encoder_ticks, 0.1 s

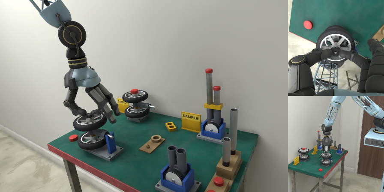R joints -47 48 -32 122 59 27 34, 564 186 136, 0 0 -100, 42 -91 0, 18, tips 0 -22 158, 30 94 176, 0 19 160, -30 98 175. Torso joints 665. Camera 163 -387 420, 74 58 -33, 59 -80 -11
1509,2595,1682,3432,2720,2360,2433,18,0,-22,158,30,94,176,0,19,160,-30,98,175,665

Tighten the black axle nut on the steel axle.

1480,2608,1650,3432,2749,2376,2569,3,0,-9,150,30,94,176,0,-2,148,-30,98,175,665
